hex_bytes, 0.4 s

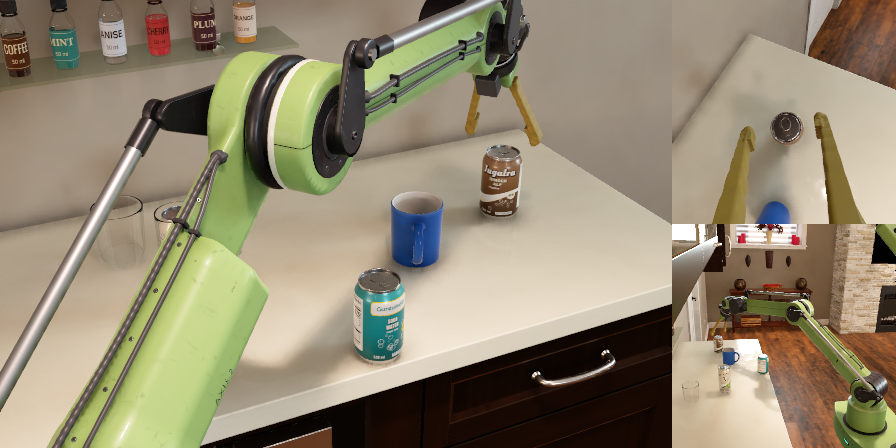R 266 593 1385, 22 87 44, 90 0 -45, 90. Camera 747, 0 48 88, 100 1 0

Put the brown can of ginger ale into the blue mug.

70C80F9F48008008001EC
